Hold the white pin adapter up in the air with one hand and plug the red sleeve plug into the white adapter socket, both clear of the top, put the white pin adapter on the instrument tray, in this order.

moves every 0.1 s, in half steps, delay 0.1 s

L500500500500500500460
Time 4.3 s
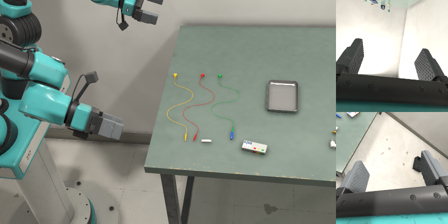C545 R456697431589544489520441422094 L480696562593533484520490598094

L506502487504506501460
L519506467511516503460
L529510447518526503460
L535514432523532501460
L538518423528538502460
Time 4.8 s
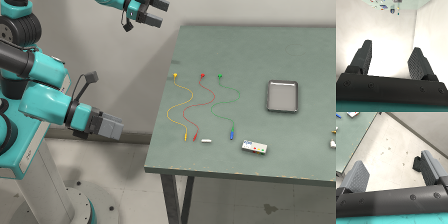C545 R456697431589544489520441422094 L485698554590536475534481592062

L537520419532542500463
L533522418532542500500
L530524421532542500500
L528524422531544499500
L524526425530544497500
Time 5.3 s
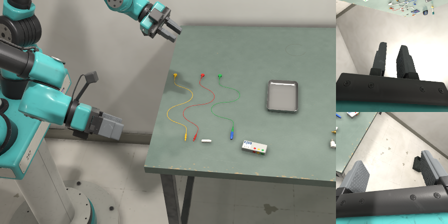C545 R456697431589544489519441422094 L494704531576547455565457563020

L519528429532542496500
L517528434532540496500
L517530434530542495500
L515532436530544495500
L511534442532542494500
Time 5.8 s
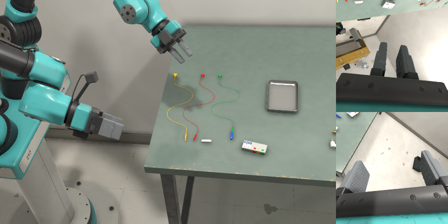C545 R456697431589544489519441422094 L500712512557560444579441518020

L510534444532542494500
L508534447530542495500
L508534451529540493500
L508536453529542493500
L507538456531542492500
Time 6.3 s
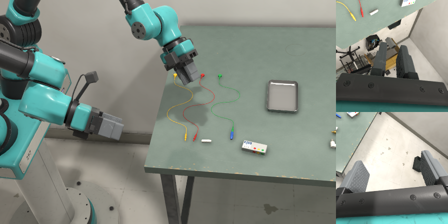C545 R456697431589544489519441422094 L502722497539574445572439468020

L506538460531542492500
L507538462530542495500
L508538466530542495500
L507538468531542492500
L508538472531542492500
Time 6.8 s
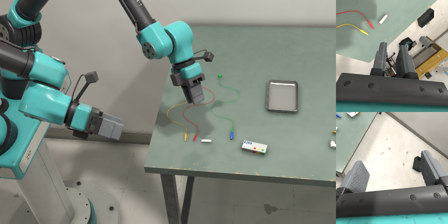C545 R456697431589544489519441422094 L504732487523587457546451426020

L507538475530540495500
L507538477530540497500
L507538477532542496500
L510542478532542496500
L509544482532540496500
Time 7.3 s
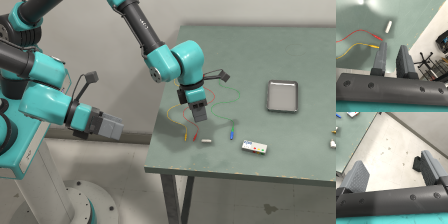C545 R456697431589544489519441422094 L506743480515596477508476403020

L508546487526532496500
L506548492516520497500
L503536497508510499500
L500516500
hold
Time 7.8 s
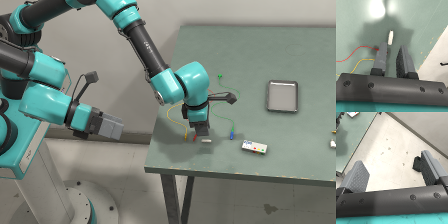C545 R456697431589544489520441422094 L508754477513599492487493401020

L500500500
hold
L506504498503498503500
L516512499507498510500
L524530497509498516500
L525550498510498518500
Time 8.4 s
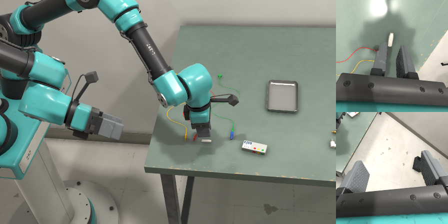C545 R456697431589544489520441422094 L509755477510599494488495401020

L516552499509500514500
L508538498
L502520499
hold
L500502500
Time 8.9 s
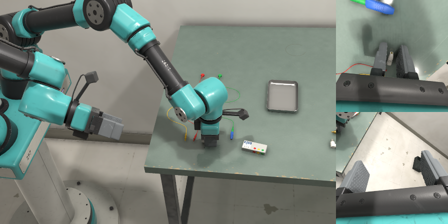C545 R456697431589544489520441422094 L513766477500600500489500401020

L500500500500500500480
L500500500
hold
hold
hold
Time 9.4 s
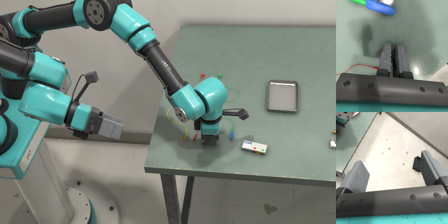C545 R456697431589544489520441422094 L513766477500600500489500401008

hold
R508508498509508501460 L501478502501500502500
R516518497520518502460 L501456510499504504500
R523526499527526504460 L504448539497518509500
R527530500533532504460 L505450570493530519500
R528534504537534503460 L504458585488538523500
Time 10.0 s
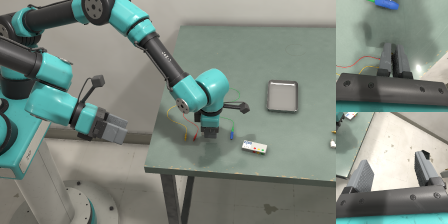C545 R459700430587547484510452413071 L513758481497600499483499402008

R527538506537536505460 L501466584484542522500
R526540510537538505465 L498472580479540521500
R528540514537538505500 L495472577477540520500
R526540517537536503500 L495472571474540517500
R526542521537536503500 L494472567471538515500
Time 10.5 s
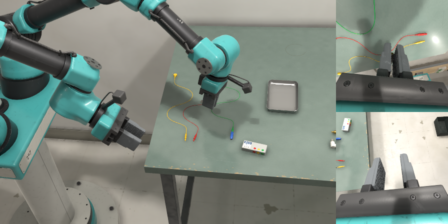C545 R467710432577558474478485404026 L513749503475596489450477417008

R525542526535538506500 L493472563470536512500
R526540529535538506500 L493470559469534508500
R525540534535538506500 L494476546475528506500
R524542536535538506500 L495482531482518504500
R525542538535538506500 L499492515490510501500
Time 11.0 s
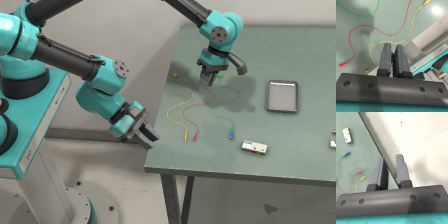C545 R474722440564570470444515418018 L512741520460588474430453447008

R527540544535538506500
R527538546535540506500
R528538548535540506500 L499500498
R527538552535538506500
R528538556535540506500
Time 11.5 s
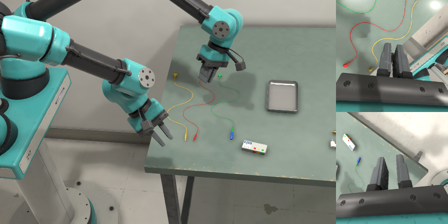C545 R481733452549583474418534454018 L512740522459587472428450452008

R531536557534540508500
R531534557534538508500
R532534561534540508500
R533534563534540508500
R533538563534538508500
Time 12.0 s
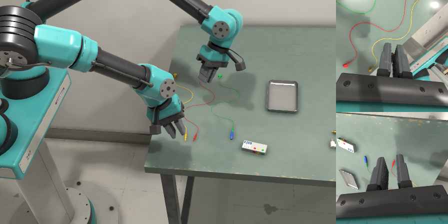C545 R490742468535593486406535501018 L512740521459587472428450452008

R532542561532536509500
R525544545523528507500
R514542523513516502500
R505528509506506500500
hold
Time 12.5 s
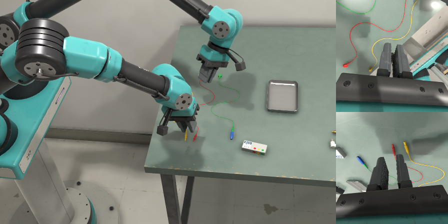C545 R497754481526596500410525535018 L512740521459587472428450452008

hold
hold
R507504508499500511500
R516512518499500523500
R521534525498500534500
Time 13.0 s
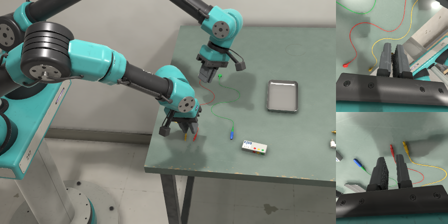C545 R499756483521598501409519536018 L512740521459587472428450452008

R521550527497500537500
R512548517499500523500
R504536505501500508482
R502520499
hold
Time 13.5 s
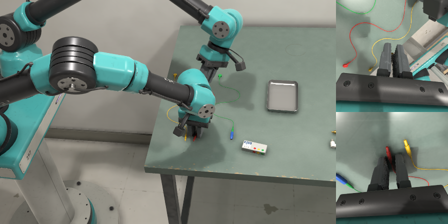C545 R502766487499600500407499536011 L512740521459587472428450452008

hold
hold
hold
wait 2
R500478500500498500500
R503456501501496496500
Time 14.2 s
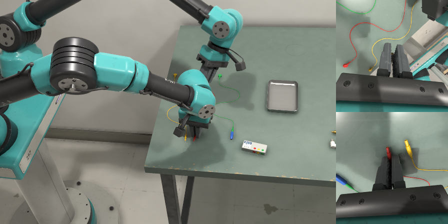C545 R502766487500600500407500536005 L512740521459587472428450452008

R510450505503486482500
R516462510505476471500
R517478515507472464500
R517492520508472460500
R515494520508470458500
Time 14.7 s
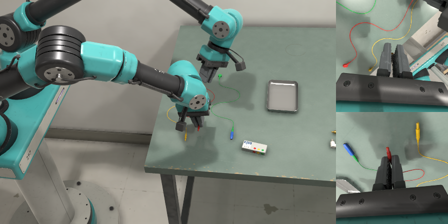C545 R506756490523597506404521518005 L512740521459587472428450452008

R511494522508470458500
R506490525506472460500
R501486529506472458500
R495480529508472458500
R491476530508472458500
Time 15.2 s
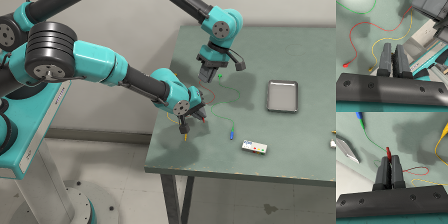C545 R507753497555581522418557495005 L512740522459587472428450452008

R484472530508474458500
R477468533509476455500 L499500498
R470460531509476455500 L498498480
R467458529509478455500 L496498455
R462458527511480455500 L493496427
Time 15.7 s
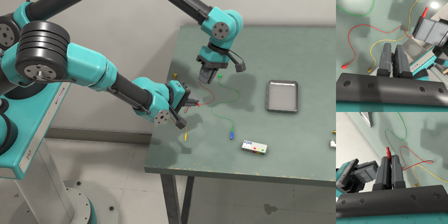C545 R502744505575551542451585484005 L511740518459587472428450452008

R464464520510482459500 L491496406
R480488509507488470500 L486496402
R494510500505494484500 L482500411
R501514497 L483502440
L483506468
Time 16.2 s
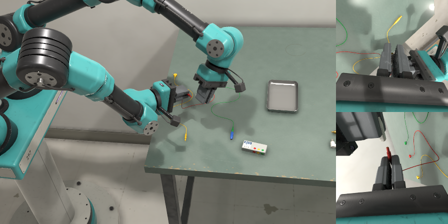C545 R496740509580526554478596486005 L508739495459587472428450452008

R500500500500500500500 L490504488
R500500500
hold
hold
R503500495
R505498490
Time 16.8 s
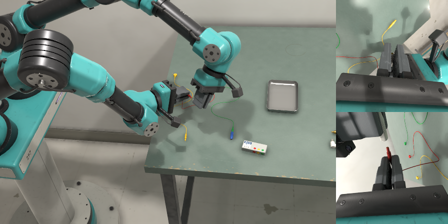C545 R496740508580526554478597486005 L506740492459587472428450452008

R505498490
R505500494
R503500497
R501500497
hold
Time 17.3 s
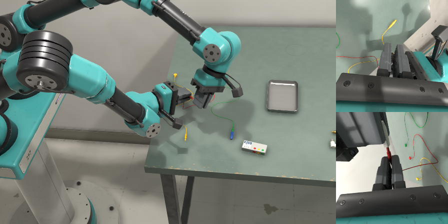C545 R497740506580526554478597486005 L506740492459587472428450452008

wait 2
R502500499
R503500497
R503500495
R505500494
R506500492
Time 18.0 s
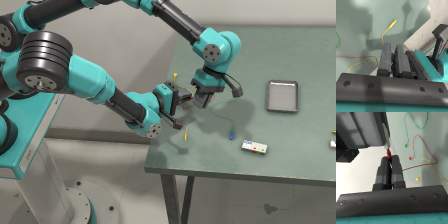C545 R497740506580526554478597486005 L506740492459587472428450452008

R507500489
R509500489
R510500486
R508500487
hold
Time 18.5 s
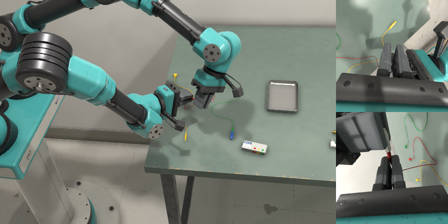C545 R499740504580526555478597486005 L506740492459587471428450452008

hold
R503500497
R501500502
R499500504
R497500505
hold
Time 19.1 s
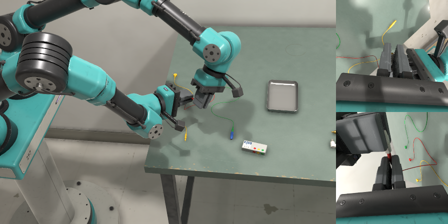C545 R499740504580526554478597486005 L506740492459587472428450452008

L500500500
hold
hold
R498500501500500500510
R498500501500500500508
R500500500
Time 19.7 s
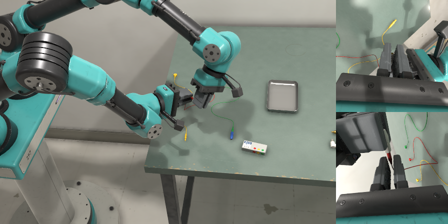C545 R498740505580526554478597486013 L506740492459587472428450452008

hold
R491496492
R473490481
R446486469500500500527 L511506501501502497500
R417486463 L534514502503502491500
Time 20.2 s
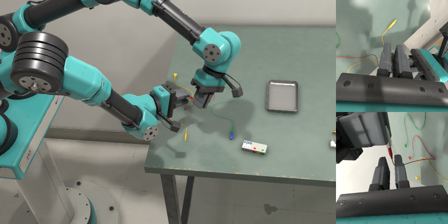C545 R494738502580526554478597486014 L506740492459587472428450452008

R414488468 L561526508506504479500
R430492478 L589538522510508465500
R457498491 L605542534514510458500
R482500497 L611538540515512455500
L614532541516514453500
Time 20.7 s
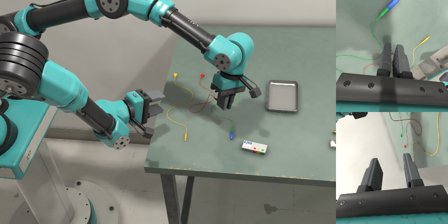C545 R476736496580526554478597486040 L528749498483597482414476454008

L614528541518516452500
L615522543520518452500
L610516543520520452500
L604510538521522453500
L600508537523522455500
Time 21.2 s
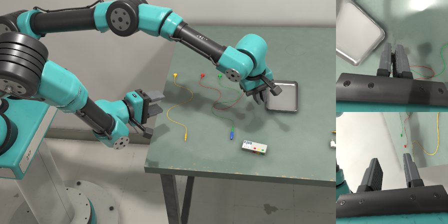C545 R476736496580526554478597486040 L558754509524597499407522470008

L582510528521520462500
L554520518515514474500
L530522509508508485500
L514512504
hold
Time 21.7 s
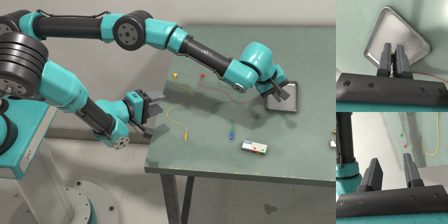C545 R476736496580526554478597486040 L574758515547588507413548487008

hold
hold
L500512500
L500524500
L500524500
L500516500501500497510
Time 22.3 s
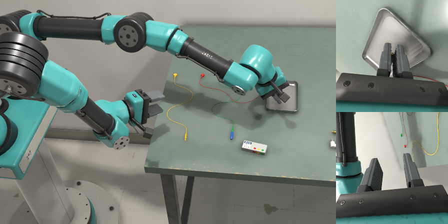C545 R476736496580526554478597486040 L574761515547588507413548487008

L502508499500500500507
L504500501
L503502501500500500500
hold
hold
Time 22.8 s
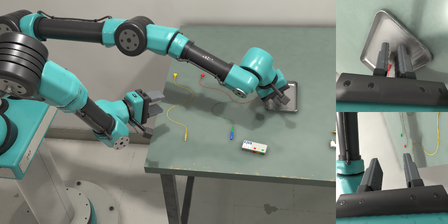C545 R476736496580526554478597486040 L575763515548588507413548487015

hold
hold
hold
L497498499
L487482498
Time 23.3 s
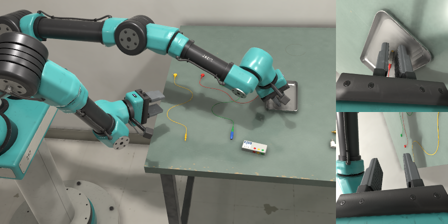C545 R476736496580526554478597486040 L575763515548587507414548487015

L472460496
L459436496495504497500
L450422495490506495500
L455426497488506495500
L464440499488508495500
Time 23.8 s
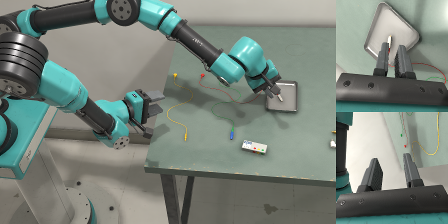C545 R476736496580526554478597486040 L566750514550586503414550487015

L481464500491506499500
L492484501496502499500
hold
hold
hold
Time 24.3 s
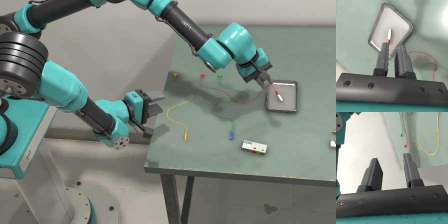C545 R476736496580526554478597486040 L561741514552585496415551487015

hold
hold
hold
hold
hold
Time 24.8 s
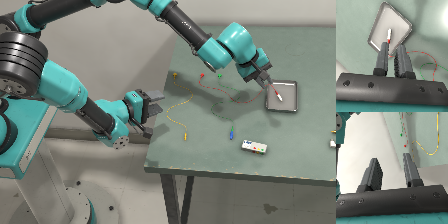C545 R476736496580526554478597486040 L561741514552585496415551487015

hold
hold
hold
hold
hold
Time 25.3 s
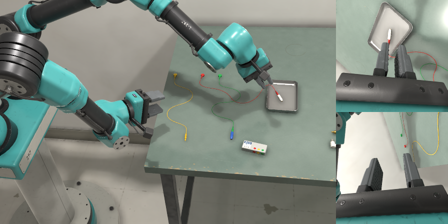C545 R476736496580526554478597486040 L561741514552585496415551487015

done
